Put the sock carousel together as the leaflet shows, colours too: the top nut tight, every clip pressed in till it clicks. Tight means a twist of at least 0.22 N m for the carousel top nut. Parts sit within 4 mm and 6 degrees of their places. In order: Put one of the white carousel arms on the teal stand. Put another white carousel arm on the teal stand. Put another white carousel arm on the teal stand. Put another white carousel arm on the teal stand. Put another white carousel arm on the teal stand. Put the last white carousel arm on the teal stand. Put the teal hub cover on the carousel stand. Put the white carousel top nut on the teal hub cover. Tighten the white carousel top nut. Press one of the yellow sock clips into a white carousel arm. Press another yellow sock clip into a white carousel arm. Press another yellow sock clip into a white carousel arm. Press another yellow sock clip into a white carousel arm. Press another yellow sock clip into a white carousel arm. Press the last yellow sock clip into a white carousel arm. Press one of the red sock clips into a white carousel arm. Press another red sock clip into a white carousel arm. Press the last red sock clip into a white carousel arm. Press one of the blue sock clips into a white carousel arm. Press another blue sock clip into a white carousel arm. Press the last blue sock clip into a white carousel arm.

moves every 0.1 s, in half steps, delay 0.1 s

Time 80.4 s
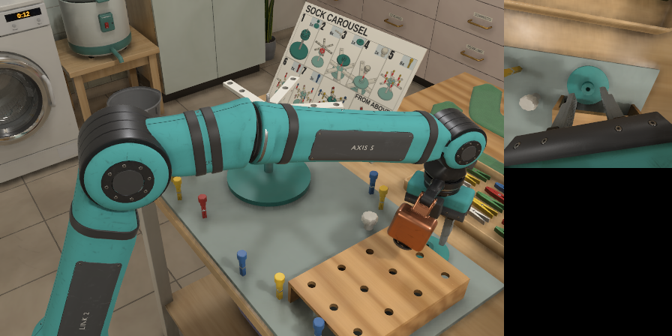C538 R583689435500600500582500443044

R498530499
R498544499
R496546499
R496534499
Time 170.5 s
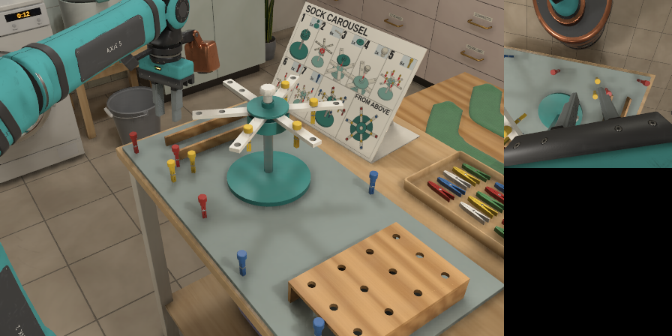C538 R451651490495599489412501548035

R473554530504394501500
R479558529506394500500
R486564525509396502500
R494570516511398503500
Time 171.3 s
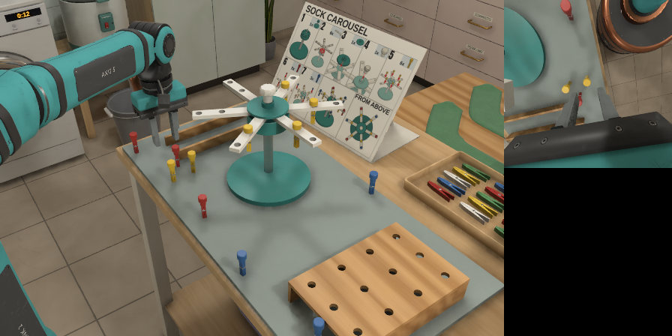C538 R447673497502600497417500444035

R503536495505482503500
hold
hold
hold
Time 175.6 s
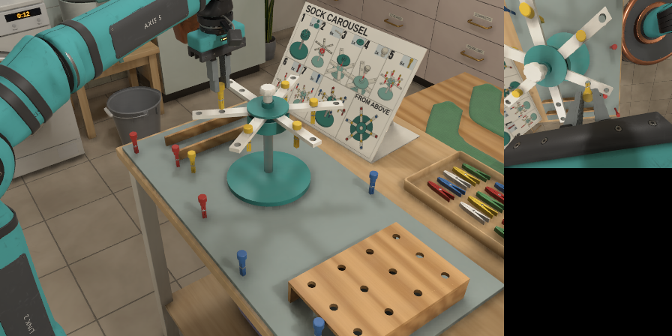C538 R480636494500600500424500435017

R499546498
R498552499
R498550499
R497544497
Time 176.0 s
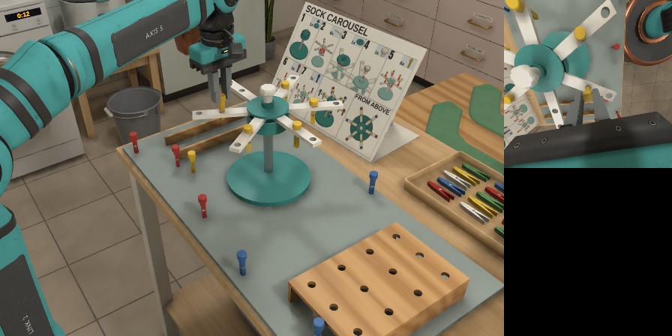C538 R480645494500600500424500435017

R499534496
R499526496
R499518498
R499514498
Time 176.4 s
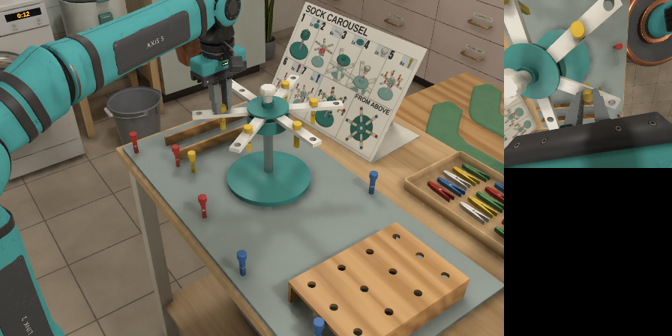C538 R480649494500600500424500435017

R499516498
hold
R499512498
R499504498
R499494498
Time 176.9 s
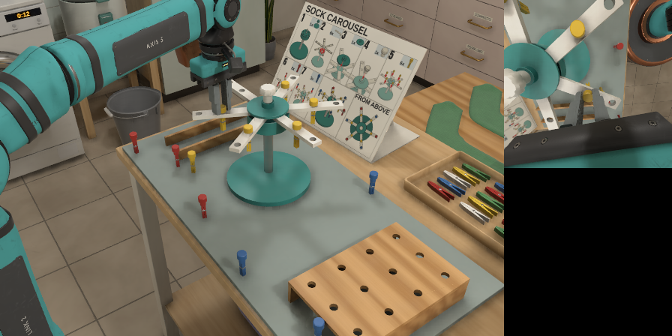C538 R480650494500600500424500435017

R499492498
hold
hold
hold
R499494496499500498514
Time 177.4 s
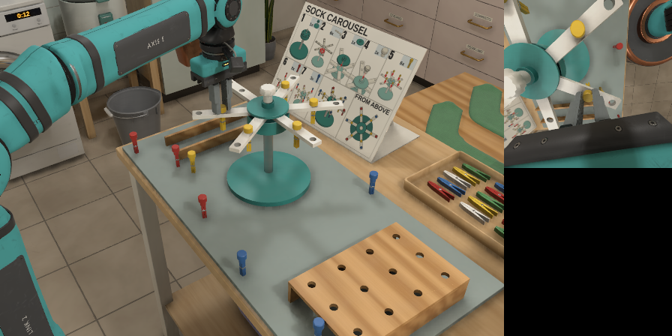C538 R480649494500600500424500435017

hold
hold
hold
R498490499
R498478499
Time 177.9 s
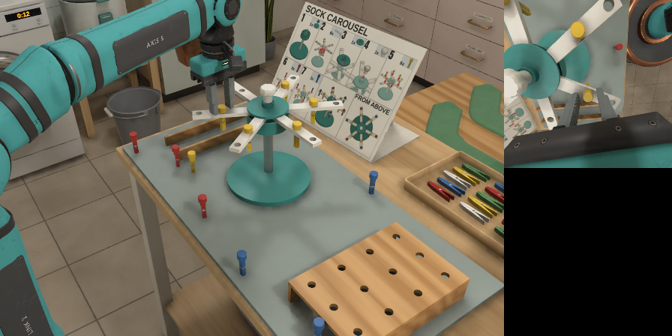C538 R480649494500600500424500435031

R490464503500504500500
R478456510498510499500
R455466526495524495504
R429488546489540490500
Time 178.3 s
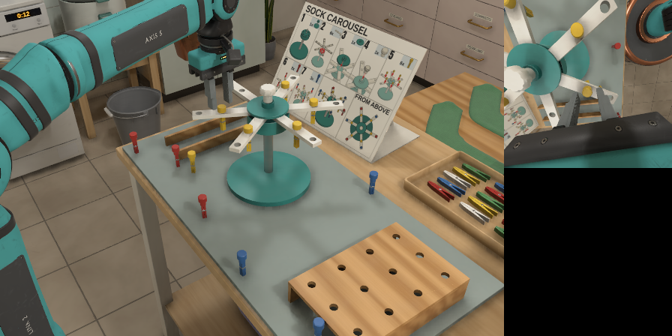C538 R479645494500600499423500436031

R416522556483552490500
R412558557478562489500
R425592545477564492500
R444620532477562492500
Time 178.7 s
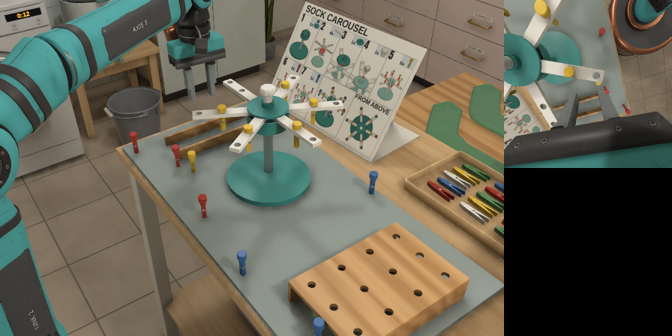C538 R468646502504599491410500457035

R461632517480556495500
R474632505482548496500
R482614496487536497500
R490586492
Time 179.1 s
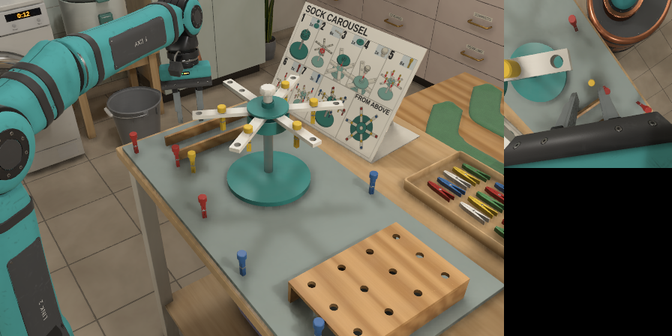C538 R461666507503597478401500488035

R494556491
hold
hold
hold
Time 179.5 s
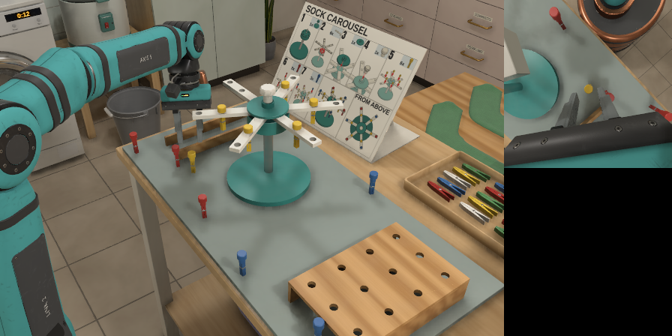C538 R459678506501597474400501497035

hold
hold
R498514492
R499530488
R500542485
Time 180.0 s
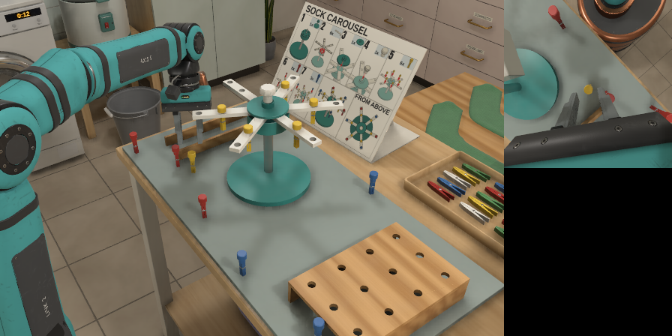C538 R459679506501597474400500497035

R500544485
R499532488
hold
hold
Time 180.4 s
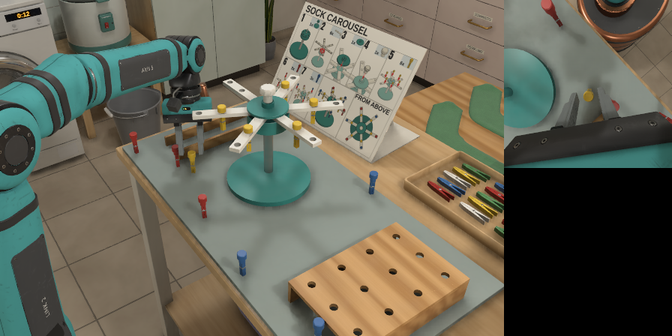C538 R459686504501597474400500497035

hold
R499498498
R499498498500502500465
hold
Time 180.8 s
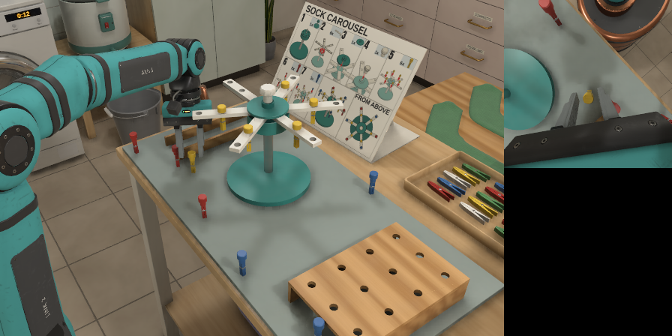C538 R459686504501597474400500497034

hold
hold
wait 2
R499486498
R499468498500498500500
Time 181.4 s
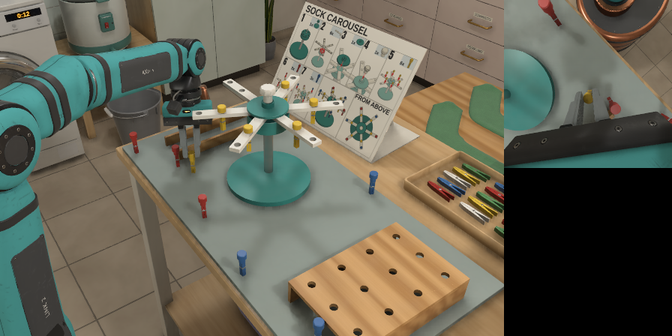C538 R460686504501597474400500497017

R502436499496494501500
R507406502492488500500
R519380507487482499500
R532364512487478497500
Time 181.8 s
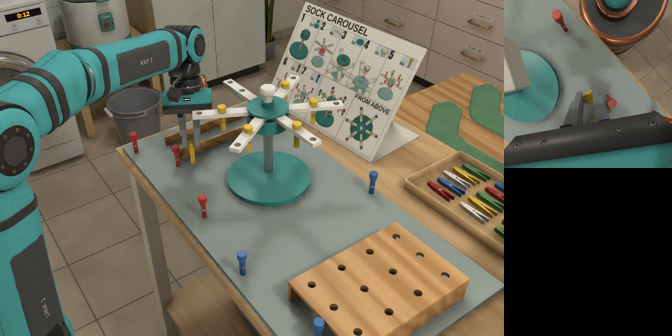C538 R460677504502596472400500493017

R550356516487478499500
R565356518491480498500
R578360520496484499500
R585366525500486500500
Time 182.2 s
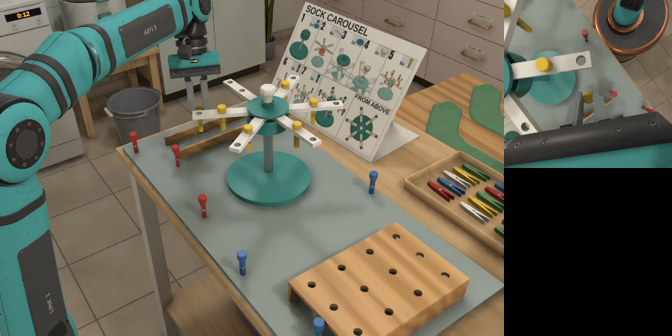C538 R468655507506594467402500482017

R593376529506488500500
R596388532509488502500
R591418531511490501500
R578450529511490501500
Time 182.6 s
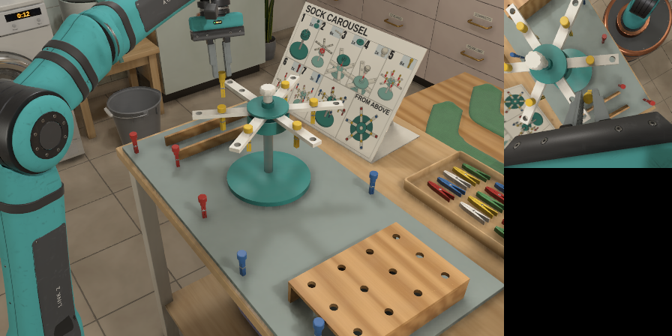C538 R482636512507595471403500475017

R553486519
R529510509
R511516501
R502510499502500499500
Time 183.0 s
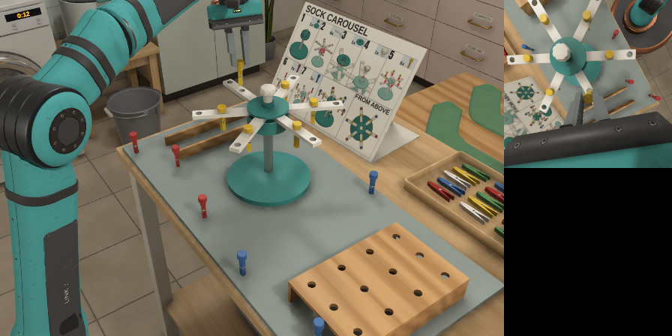C538 R491634515508596474404500472017

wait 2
R499498496
hold
R499500496
R499506498
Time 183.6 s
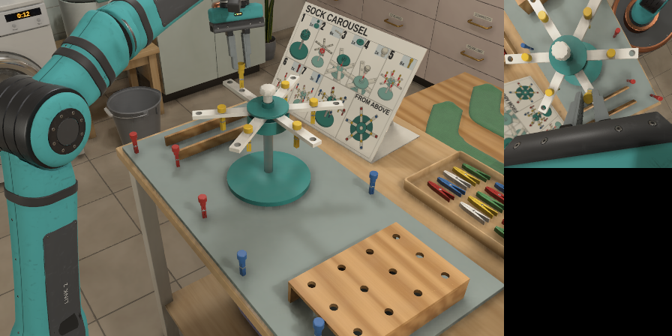C538 R491635515508597475404500472017

R499518498
R499532498
R497544497
R497550497
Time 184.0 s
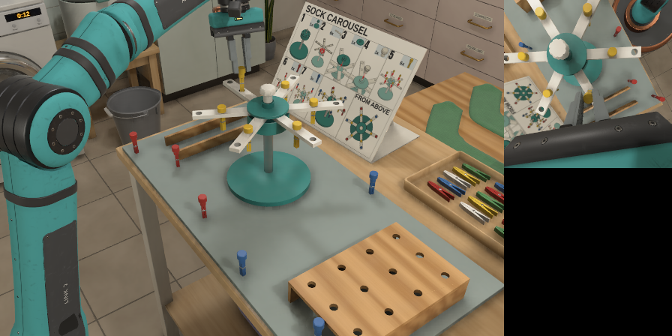C538 R491639515508596475404500472017

R497550497
R499544498
R499534498
R499524498
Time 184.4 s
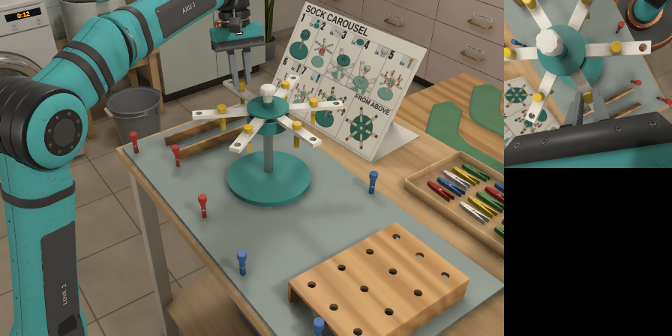C538 R491647515508596475404500472017

R497516497
R499514496
R499514496
R499514496
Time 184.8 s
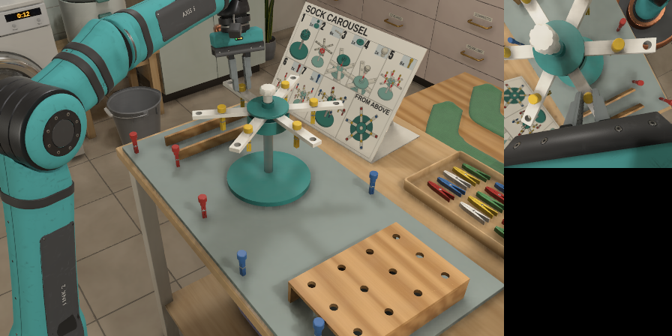C538 R491649515508597475404501472017

hold
R499502496
R499494498
R499492498
hold
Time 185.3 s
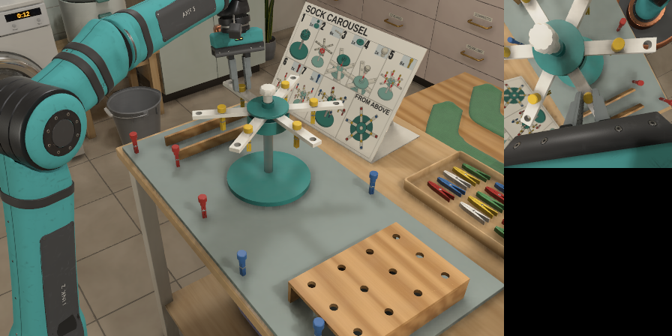C538 R491649515508597475404501472017

hold
hold
R499494496500498500514
hold
R497494497
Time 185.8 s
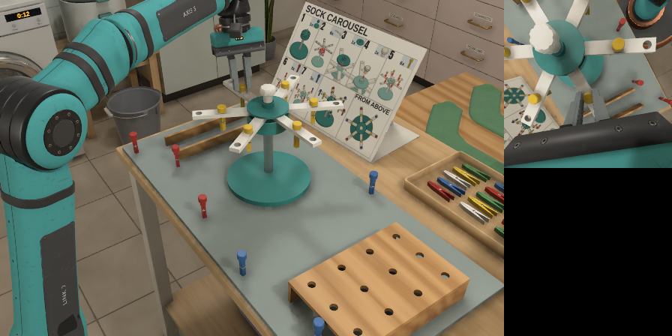C538 R491648515507597475404500472032

hold
R498490499
R498476501
R486460502502500499500
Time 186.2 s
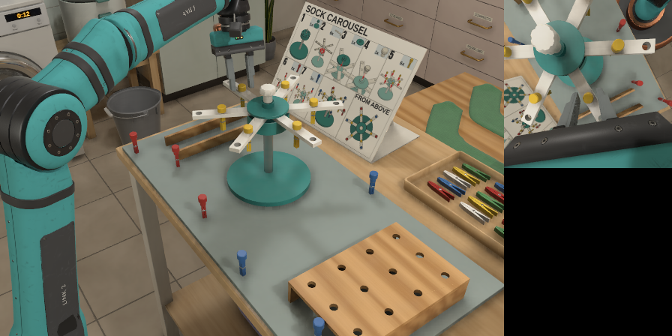C538 R491648515508597475404500472031

R465450501504500501500
R432464500509498502504
R395496493514496505500
R375538488518496506500
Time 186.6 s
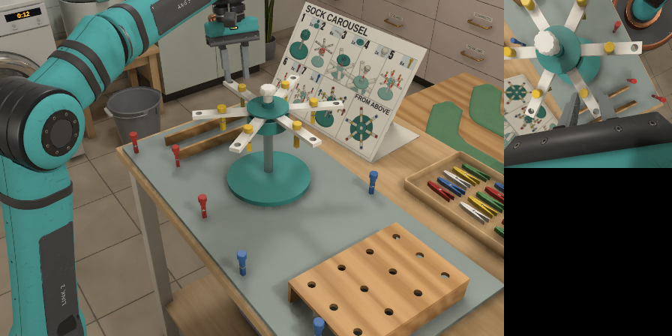C538 R485642516507597478404500471035

R369574483522496506500
R375604482523496508500
R381620482523496508500
R391628482523498508500
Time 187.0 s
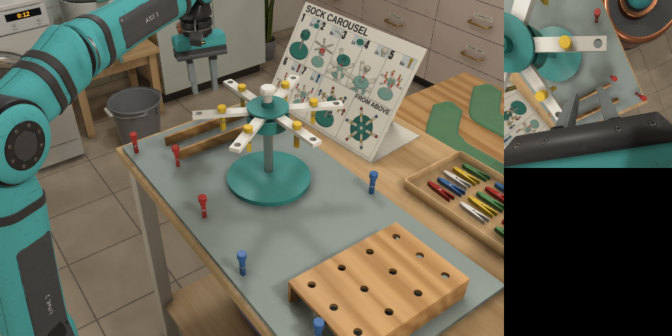C538 R468651514505599487405501469035

R402626483520498507500
R424612485516498506500
R452588490
R476558494
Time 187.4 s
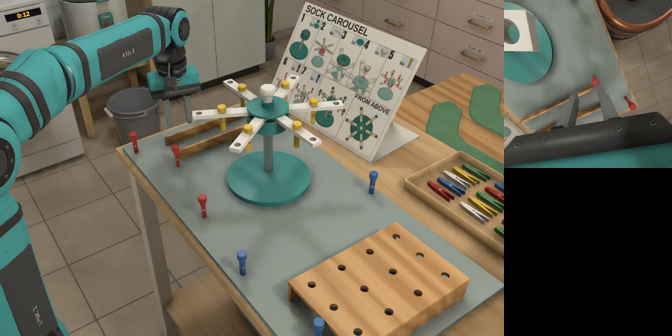C538 R452671512502600497405501468035

R491530496
R495512497502500501500
hold
hold
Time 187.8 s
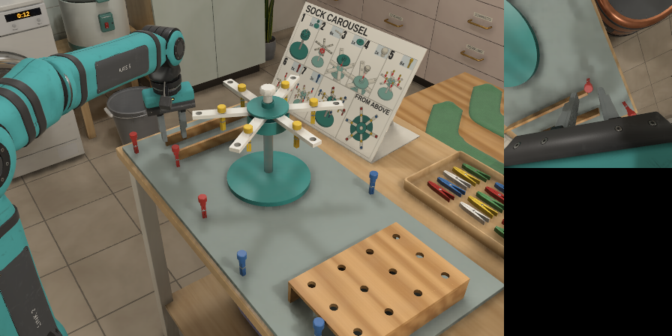C538 R449679511500600499405500467035

hold
R499514498
R499530498
R499544498
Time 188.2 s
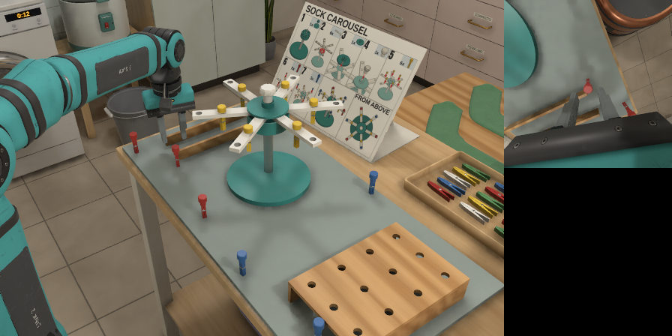C538 R449680511500600500405500467035

R499546498
R499534496
hold
hold
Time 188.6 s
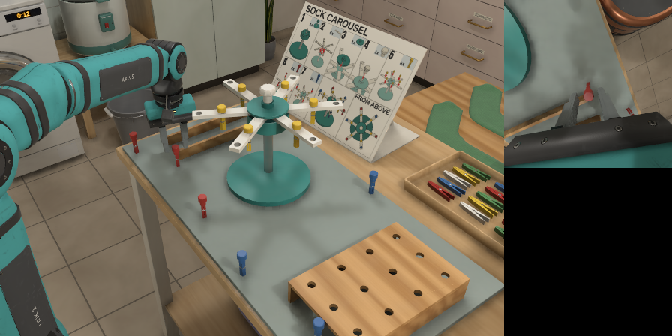C538 R449687511500600500405500467035

hold
R498498499500500500465
hold
hold
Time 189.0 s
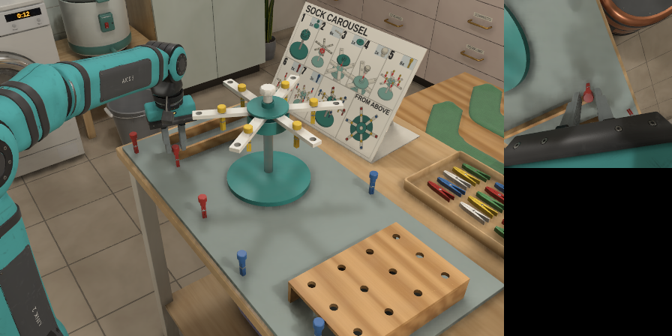C538 R449687511500600500405500467018

hold
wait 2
R499482498
R503462497
R516428498
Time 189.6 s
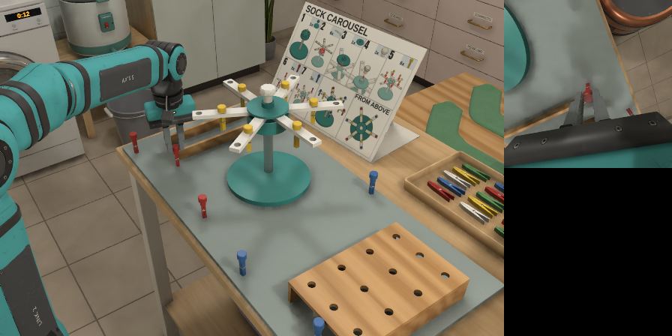C538 R449686511500600500405500467017

R531396498
R549368504
R563352510
R573346518
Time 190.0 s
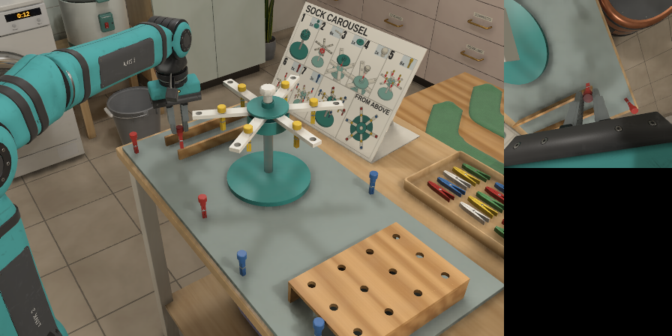C538 R456667512500600500405500467017

R579344524
R588348528
R597354530
R612370532
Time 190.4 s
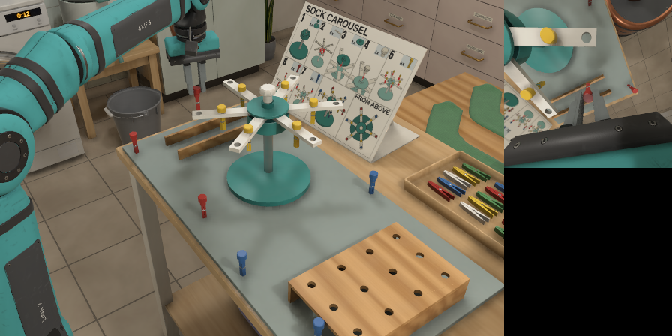C538 R469644517500600500406500467017

R626390537
R643418538
R656446541
R666474540
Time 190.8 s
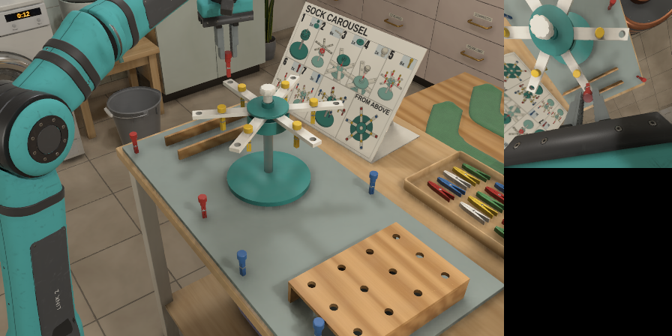C538 R487630522500600500405500467017

R668498538
R654518533
R631530527
R590538517
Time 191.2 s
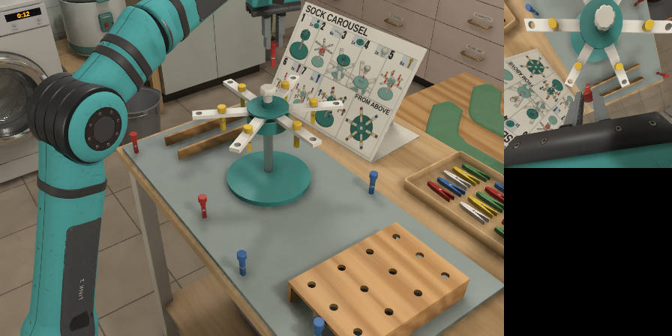C538 R512629528499600500405499467017

R552538509
R521528501
hold
hold
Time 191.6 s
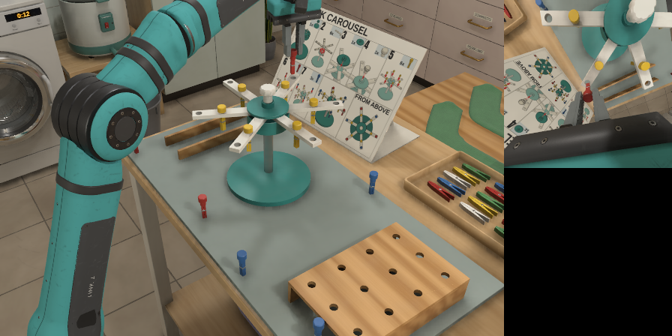C538 R521635530500600500405500467017

hold
hold
R499506498
R501518496
R501532496
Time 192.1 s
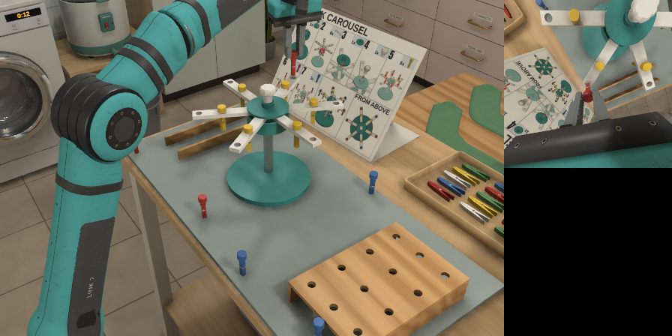C538 R521636530500600500405500467017

R499544496
R497550497
R497550497
R499544496
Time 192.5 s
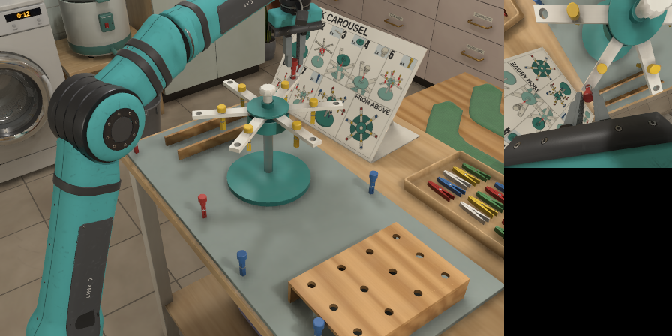C538 R521642530500600500405500467017

R499534498
R499524498
R499520498
R499514496
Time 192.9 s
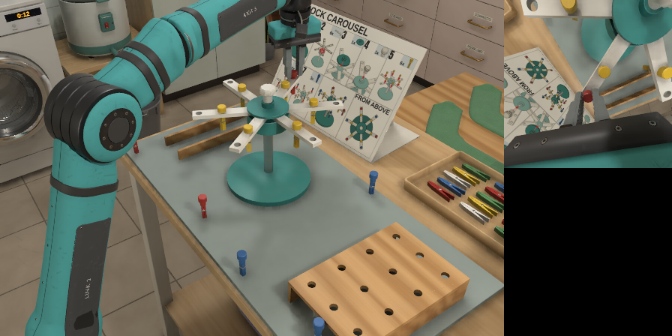C538 R521649530500600500405500467017

R499516496
hold
R499514498
R499502496
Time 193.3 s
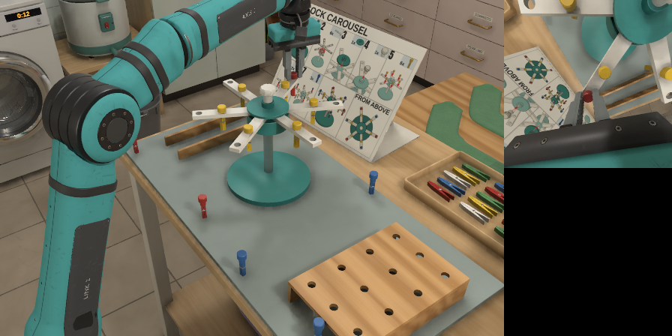C538 R521649530501600500405501467017

R499494496
R499490496
hold
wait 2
R499492496500500500514
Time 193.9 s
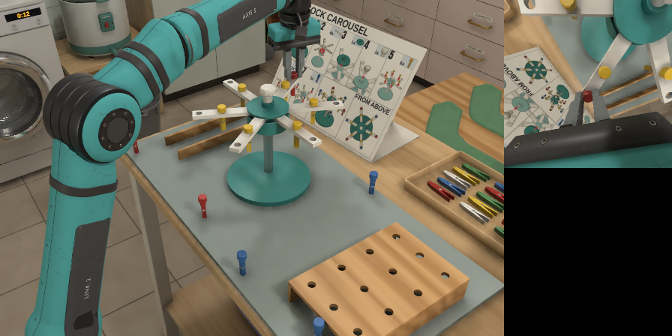C538 R521649530500600500405500467017

hold
hold
hold
R498494499
R498482499
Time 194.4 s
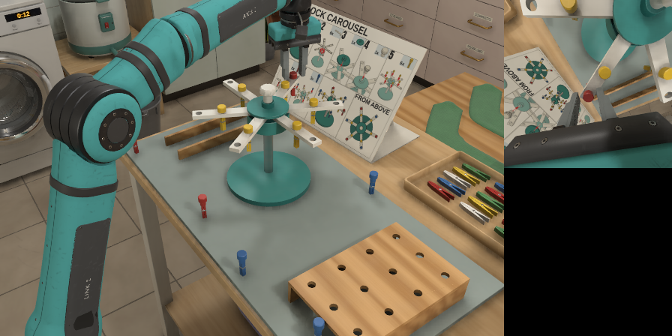C538 R521649530500600500405500467031

R495468497
R479456497
R456452499500498500504
R415458500500496500500
